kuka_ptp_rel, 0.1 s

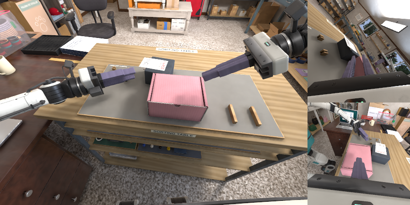R joints 96 74 -91 105 -42 60 -60, 458 -189 158, 14 81 -58, 98 -18 -1, 0. L joints 65 55 -84 97 6 27 -49, 549 59 107, 37 -93 -4, -36 -18 92, 26. Torso joints 280. Base. Head -3 50. Camera 147 -4 414, 64 -4 -77, -6 -100 0

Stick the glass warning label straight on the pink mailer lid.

L: PTP_REL {A1 -1.66, A2 -2.14, A3 1.53, A4 -3.00, A5 3.14, A6 -1.01, A7 2.17}
